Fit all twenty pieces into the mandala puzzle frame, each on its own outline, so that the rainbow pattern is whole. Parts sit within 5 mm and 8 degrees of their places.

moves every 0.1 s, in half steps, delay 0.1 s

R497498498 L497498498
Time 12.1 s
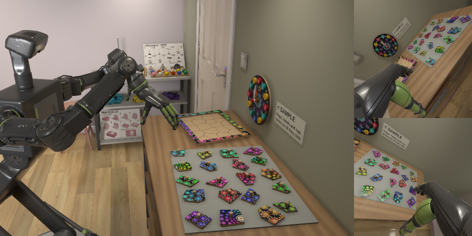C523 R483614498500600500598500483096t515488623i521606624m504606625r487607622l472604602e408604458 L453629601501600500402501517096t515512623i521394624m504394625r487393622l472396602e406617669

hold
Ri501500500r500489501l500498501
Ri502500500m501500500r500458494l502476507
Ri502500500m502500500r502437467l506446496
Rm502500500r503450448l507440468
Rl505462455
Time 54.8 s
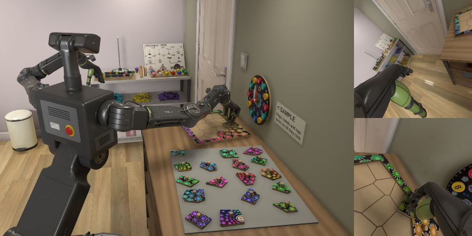C523 R571676643500600500578500563006t515536624i524556625m506558626r490541559l479540554e513634563 L386629663500600501451501413096t515512623i521394624m504394625r487393622l472396602e306617641

R502506497
R507502493
R506500492
R505500493
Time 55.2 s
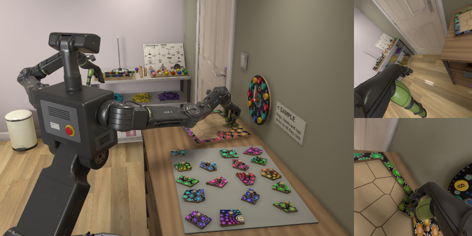C523 R572678643500600500578500563006t515536624i524556625m506558626r490541559l479540554e512635563 L386629663500600501451501413096t515512623i521394624m504394625r487393622l472396602e306617641

hold
R500500497t500504498i499499499m500498499
hold
Rt499504499r500500501l500500501
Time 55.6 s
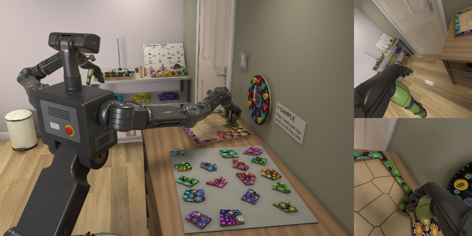C523 R572679643500600500578500563006t515535624i523556625m506557625r490541559l479540554e512635563 L386629663500600501451501413096t515512623i521394624m504394625r487393622l472396602e306617641

hold
Rt499504499
Rt499503499m500499500
Rt500501500i500499500
Rt500499500i500501500m500501500
Rt500497500i500503500m500503500
Rt500495500i500506500m500506500
Rt500492500i500509501m500509500r500500502l500500502
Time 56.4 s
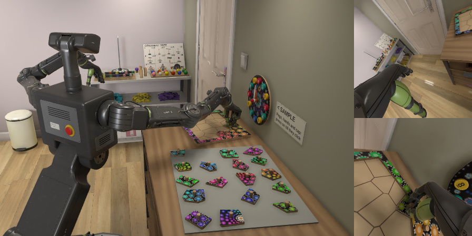C523 R573679642500600500578500563013t515532624i523559625m506560626r490541560l478540555e512635563 L386629663500600501451501413096t515512623i521394624m504394625r487393622l472396602e306617641

Rt500494500r500498503l501499503
Rt500497500r500498503
Rm500501500r500499503l501499503
Ri501501500l500500502
R500496497
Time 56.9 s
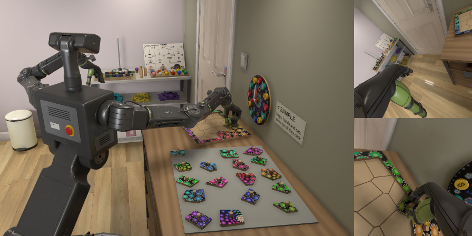C523 R572679643500600500578500563025t515526625i523566626m506567625r490540565l479539559e512635563 L386629663500600501451501413096t515512623i521394624m504394625r487393622l472396602e306617641

R500488497r500501501
R498476496
R499464487r500500501
R501458474
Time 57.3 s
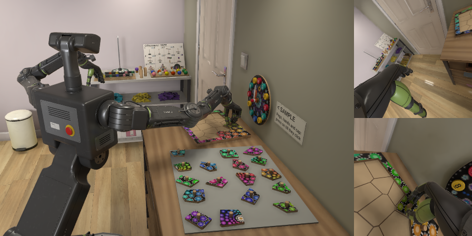C523 R572675642500600500578500563026t515526625i524567626m506567625r490540566l479539559e513634561 L386629663500600501451501413096t515512623i521394624m504394625r487393622l472396602e306617641

R506460450e528496444
R509470425
R513482399
R515488381
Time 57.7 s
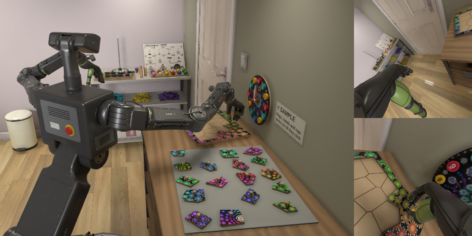C523 R575669627501600500578500563026t515526625i524567626m506567625r490540566l479539559e520635545 L386629663500600501451501413096t515512623i521394624m504394625r487393622l472396602e306617641

R517492372
R515496371
R515498371
R517498372
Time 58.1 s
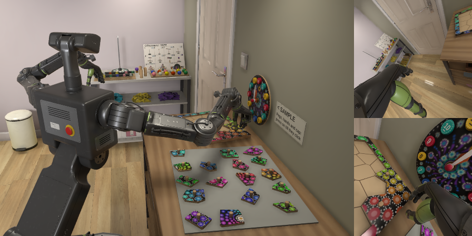C523 R578668600501600500578500563026t515526625i524567626m506567625r490540566l479539559e524636518 L386629663500600501451501413096t515512623i521394624m504394625r487393622l472396602e306617641

R516498374
R514496373
R514496376502498501500
R516496374
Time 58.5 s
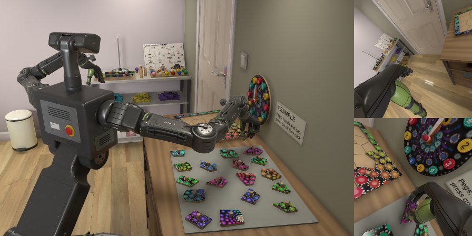C523 R582668576501600500578500563026t515526625i524567626m506567625r490540566l479539559e522630500 L386629663500600501451501413096t515512623i521394624m504394625r487393622l472396602e306617641

R514496373
R513496374e464422433
R514496376
R516496374
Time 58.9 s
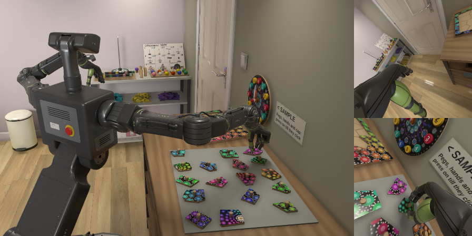C523 R585668549500600500577500564026t515526625i524567626m506567625r490540566l479539559e515613482 L386629663500600501451501413096t515512623i521394624m504394625r487393622l472396602e306617641

R516496374
R516496374
R513496377
R513496374
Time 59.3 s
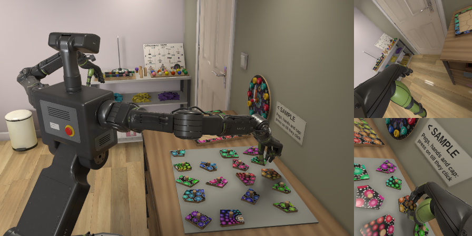C523 R590668522500600501577499564026t515526625i524567626m506567625r490540566l479539559e507604473 L386629663500600501451501413096t515512623i521394624m504394625r487393622l472396602e306617641

R513498377499498502500
R515498378
R513498384498498499500
R511498390
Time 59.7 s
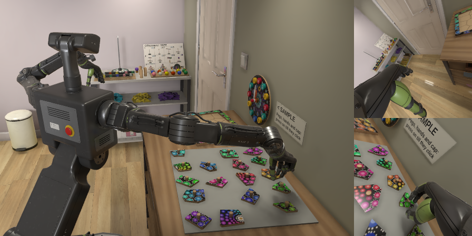C523 R594668492500600501577500564026t515526625i524567626m506567625r490540566l479539559e503607468 L386629663500600501451501413096t515512623i521394624m504394625r487393622l472396602e306617641

R510498409
R508500430
R505504455
R502506472
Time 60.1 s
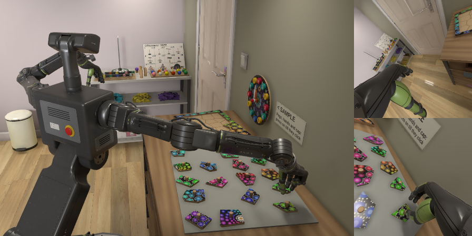C523 R596669477500600500577499564026t515526625i524567626m506567625r490540566l479539559e505611469 L386629662500600501451501413096t515512623i521394624m504394625r487393622l472396602e306617641

R501508488
R500506497
R497504500
hold
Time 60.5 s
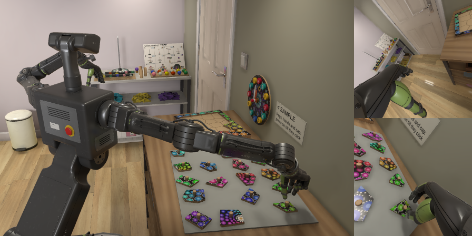C523 R596671474500600500577500564026t515526625i524567626m506567625r490540566l479539559e507613471 L386629663500600501451501413096t515512623i521394624m504394625r487393622l472396602e306617641

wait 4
R498498503
hold
hold
R499496502
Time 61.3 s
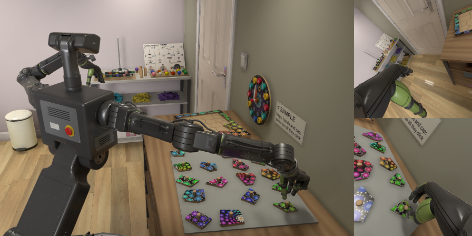C523 R596671474500600500577500564026t515526625i524567626m506567625r490540566l479539559e507613470 L386629663500600501451501413096t515512623i521394624m504394625r487393622l472396602e306617641

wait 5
R499510502
R499522502
R499532502
R499536502e507522505
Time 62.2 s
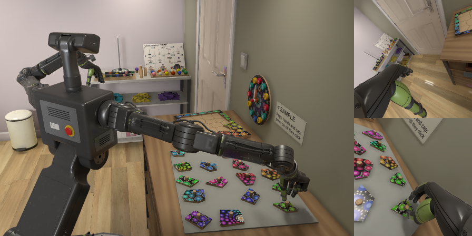C523 R596673474500600500577500564026t515526625i524567626m506567625r490540566l479539559e507614471 L386629663500600501451501413096t515512623i521394624m504394625r487393622l472396602e306617641

R499530502
R499520502
R497508500
hold
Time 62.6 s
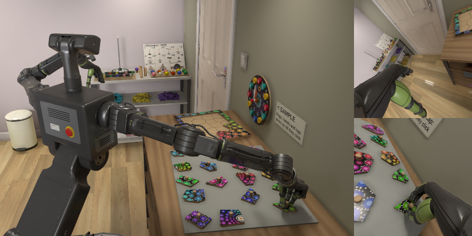C523 R596681474500600500577500564026t515526625i524567626m506567625r490540566l479539559e508618472 L386629663500600501451501413096t515512623i521394624m504394625r487393622l472396602e306618642

hold
hold
Rt500511500i500494500m500489500
hold
Rt500506500i500494500m500494500
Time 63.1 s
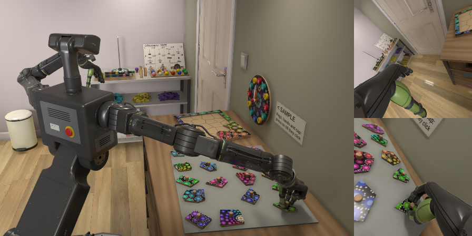C523 R596681474500600500577500564022t515529625i524566626m506565626r490540566l479539559e508618471 L386629663500600501451501413096t515512623i521394624m504394625r487393622l472396602e306618642

Rt500503500i500494500m500497500
Rt500504498i499498499m500498498r500500499
Rm500497498r500500497l500500498
R499488502t500506498i499498499m500496498
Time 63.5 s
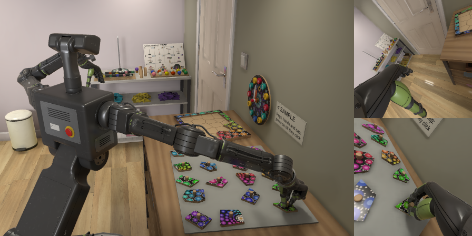C523 R596681474500600500577500564007t515536625i524558626m506558626r490540566l479539559e508618471 L386629663500600501451501413096t515512623i521394624m504394625r487393622l472396602e306618642

R499474502t500505499m500496499r500500497l501500497
R499454502r500501498l501501498
R497436500r500501498e496488492
R496434502e496490492
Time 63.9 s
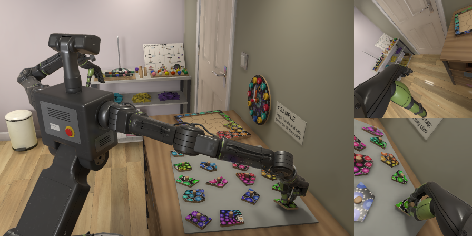C523 R596674474500600500577500564006t516536624i523558625m506557625r490540562l479540556e507615470 L386629663500600501451501413096t515512623i521394624m504394625r487393622l472396602e306618642

R498446503
R499460502
R500474500
R499486502
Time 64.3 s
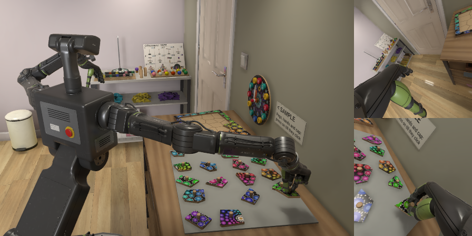C523 R596664474500600500577500564006t516536624i523558625m506557625r490541561l479540556e506613470 L386629663500600501451501413096t515512623i521394624m504394625r487393622l472396602e307618642

hold
hold
hold
B502502500
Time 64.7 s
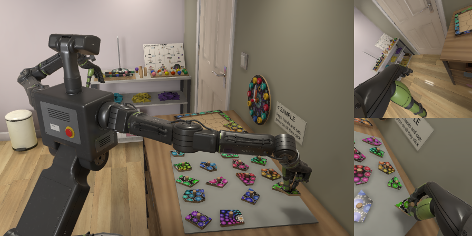C523 R596663474500600500577500564006t516536624i523558625m506557625r490541561l479540556e506613470 L386629663500600501451501413096t515512623i521394624m504394625r487393622l472396602e307618642

B509507500
B519516500
Rt499505499i500499500l500500499 B529524500
B537531500
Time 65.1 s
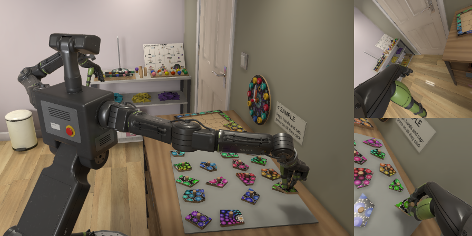C523 R595663482500600500577500564006t515536624i523558625m506557625r490541561l479540555e504613479 L385628670500600501451501413096t515512623i521394624m504394625r487393622l472396602e305618651

B543536500
B547539500
B549540500
B549540500
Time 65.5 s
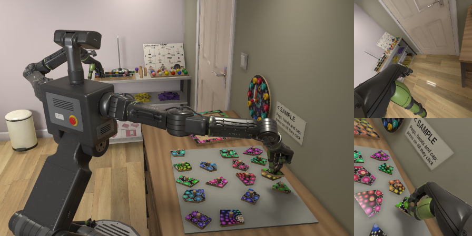C523 R590663506500600500576500564006t515536625i523558625m506557626r490541561l479540555e501613497 L380629694500600501451501413096t515512623i521394624m504394625r487393622l472396602e301618669

B547538499
B541534499
B535529500
B528523500
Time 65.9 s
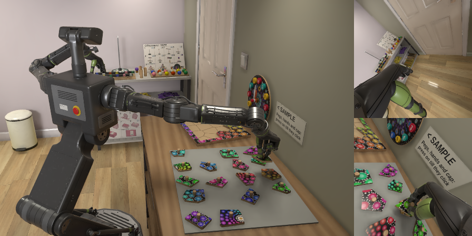C523 R586663533500600500577500564006t515536625i523558625m506557626r490541561l479540555e496613528 L376629721500600500451500413096t515512623i521394624m504394625r487393622l472396602e297618700

Rt499505498i500498499r500501499 B519515500
Rm500496498 B508507500
R500502493502500501500
hold
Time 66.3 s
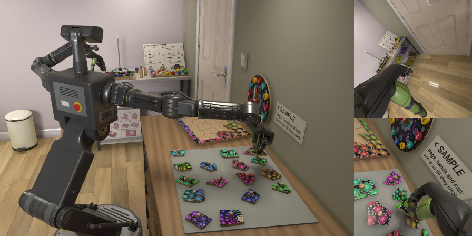C523 R585663539500600500577500564006t515536624i524558625m506557625r490542560l479540555e495613534 L375629727500600500451500413096t515512623i521394624m504394625r487393622l472396602e296618706

Ri500499500m500496499l500500499
Rt499506499r500500499
hold
Rm500495498
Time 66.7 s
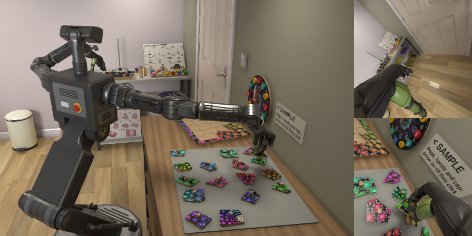C523 R585663538500600500577500564006t515536625i524558625m506557626r490542560l479540554e495613534 L375629726500600501451501413096t515512623i521394624m504394625r487393622l472396602e296618706

hold
Rt499504498m500496498
Rt499503499i499500500r500500501l500500501
hold
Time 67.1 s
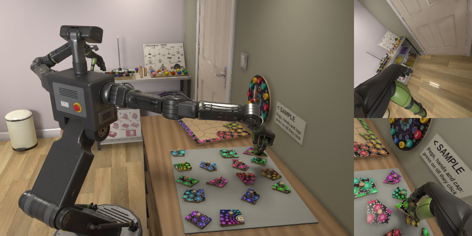C523 R585663538500600500577500564006t515536625i524558625m507557626r490542559l478540554e495614534 L375629727500600501451501413096t515512623i521394624m504394625r487393622l472396602e296618706

R500496510500502500500t500505498i500499499r500500502l501500502
R502498521500506500500t500507498m499496498r499500500l501500500
R504500542500514500500
R507500566500522500500m500495498r500500498l500500499
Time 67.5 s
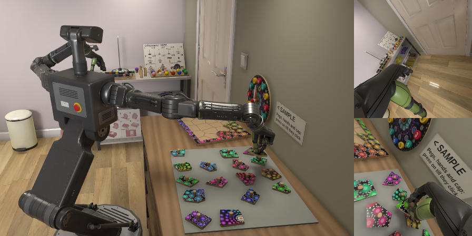C523 R585663541500600500579500562006t515536624i524558625m506557626r490541561l479540555e495613534 L375629727500600501451501413096t515512623i521394624m504394625r487393622l472396602e296618706

R509500592498530499500l500500499
R509502612498536499500
R508502621500538500500
R504502623501540498500
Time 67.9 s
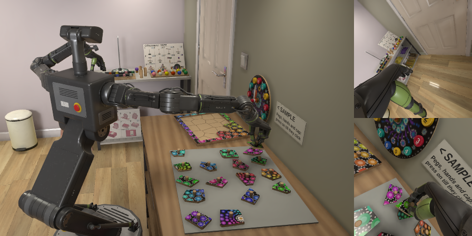C523 R588664564500600499592501539006t515536624i524558625m507557626r490541559l478540554e494606534 L375629727500600501451501413096t515512623i521394624m504394625r487393622l472396602e296618706

R500504622501542498500
R495504621500542500500
R492504619500540500500
R489504620501540498500
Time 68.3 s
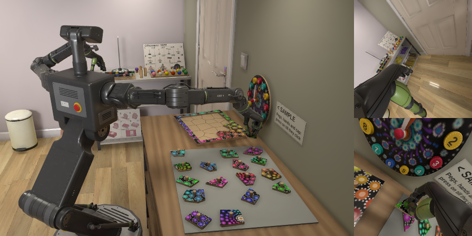C523 R587665587499600499599501514006t515536624i524558625m507557626r490541559l479540554e499605540 L375629727500600501451501413096t515512623i521394624m504394625r487393622l472396602e296618706

R484502616501542498500
R480502615501542498500
R476502613500540497500e538606610
R470502616498540499500e529580626
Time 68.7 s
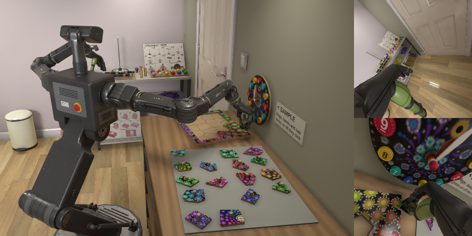C523 R583667615500600500598500480006t515536624i524558625m507557626r490541559l479540554e510631561 L376629727500600501451501413096t515512623i521394624m504394625r487393622l472396602e296618706

R465500615498540499500e520554634
R461500614498540499500e509536636
R459502610500538500500e500522632
R457502602500536500500e491510624
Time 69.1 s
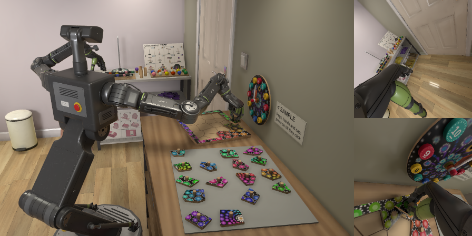C523 R576667637500600500590500456006t515536624i524558625m507557626r490541559l479540554e512639582 L375629727500600501451501413096t515512623i521394624m504394625r487393622l472396602e296618706

R459506586498530499500e487504606
R465508566498524499500
R476516544500518500500
R486522527500510500500
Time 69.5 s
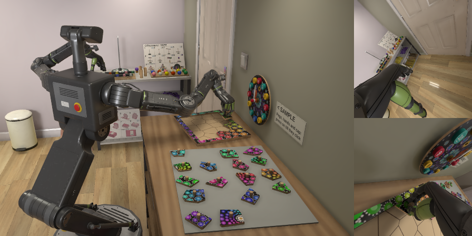C523 R568670655500600500578500437006t515536624i524558625m507557626r490541559l479540554e510640605 L375629727500600501451501413096t515512623i521394624m504394625r487393622l472396602e296618706

R492526511500504500500
R496526502
R500516497
hold
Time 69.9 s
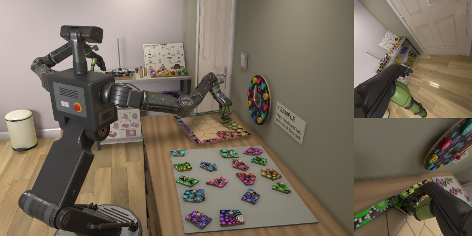C523 R567675657500600499576500435006t515536624i524558625m507557626r490541559l479540554e508642609 L375629727500600501451501413096t515512623i521394624m504394625r487393622l472396602e296618706

hold
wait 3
R499498494
hold
hold
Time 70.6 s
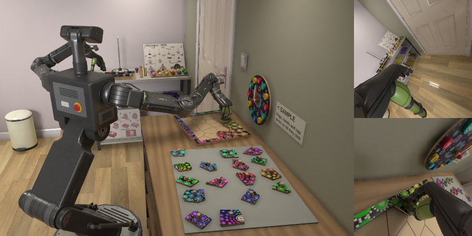C523 R567676657500600500576500435006t515537624i524558625m507557626r490541559l479540554e508643609 L375629727500600501451501413096t515512623i521394624m504394625r487393622l472396602e296618706

hold
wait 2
Rt501506498i500499500
hold
hold
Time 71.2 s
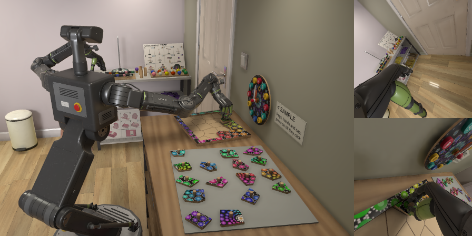C523 R567676657500600500576500435006t516537624i524558625m507557626r490541559l479540554e508643609 L375629727500600501451501413096t515512623i521394624m504394625r487393622l472396602e296618706

R497500500500498500500
R496502502500494500500
R497506500
R498508499
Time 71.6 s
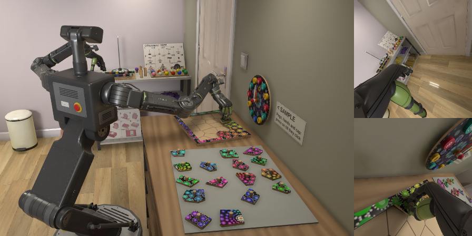C523 R567676657500600500578500437006t516537624i524558625m507557626r490541559l479540554e508643608 L375629727500600501451501413096t515512623i521394624m504394625r487393622l472396602e296618706

R498508499
R501508498
R505506496
R506502495
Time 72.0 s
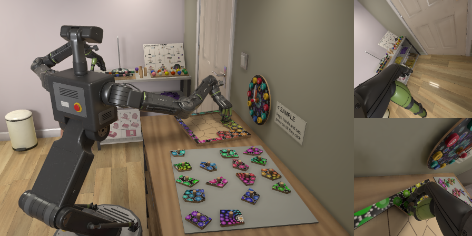C523 R567679657500600500578500437006t516537624i524558625m507557626r490541559l479540554e508644608 L375629727500600501451501413096t515512623i521394624m504394625r487393622l472396602e296618706

R505500496
R503500495
hold
R500500497
